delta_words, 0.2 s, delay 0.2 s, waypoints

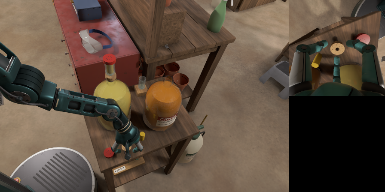R -11 801 341, -1 100 0, -89 -1 45, 58, tips 0 -37 153, 32 19 153, -32 19 153. Base. Camera 1559, 6 79 61, 100 -8 0

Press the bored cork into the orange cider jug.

R left 1 down 6 tipaway 0 open 1t500499500i501500499m499500499 B500500501
